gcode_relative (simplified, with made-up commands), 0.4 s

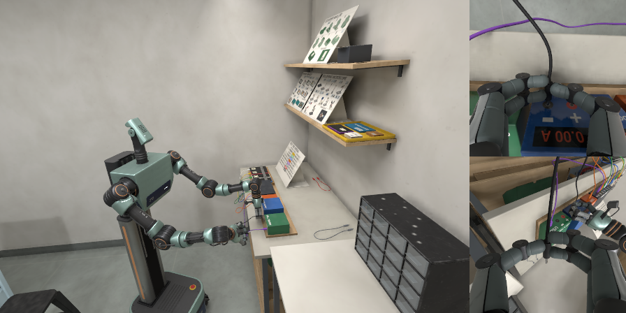R 647 -7 946, 19 81 -56, -46 58 68, 3, tips 0 -12 129, 12 8 130, -12 8 131. L 643 273 861, 3 0 -100, -38 93 -1, 3, tips 0 12 130, 12 -7 130, -12 -9 131. Base. Camera 1035 -1017 1800, -35 87 -35, 93 35 -8

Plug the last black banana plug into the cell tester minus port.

T1 G91 G1 X0.0 Y0.0 Z0.0 A0.0 B0.0 C0.0 S0.0
T2 G91 G1 X6.3 Y2.7 Z0.1 A0.0 B0.0 C0.0 S0.0
